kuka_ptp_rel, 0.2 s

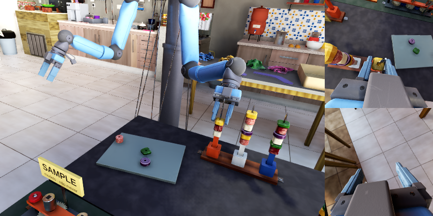R joints 0 17 99 0 -81 0, 651 -216 188, 58 0 -82, 0 -100 0, 94. L joints 68 8 106 31 -88 -47, 366 616 175, 62 17 -77, 26 -97 -1, 39. Torso joints 698. Base. Camera 1034 890 536, -69 -58 -43, -66 75 6

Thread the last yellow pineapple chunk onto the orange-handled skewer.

R: PTP_REL {A1 0.20, A2 -0.13, A3 0.20, A4 0.19, A5 -0.02, A6 -0.14}
L: PTP_REL {A1 0.04, A2 -0.21, A3 0.45, A4 0.02, A5 -0.13, A6 0.05}
L: GRIP(45.8)
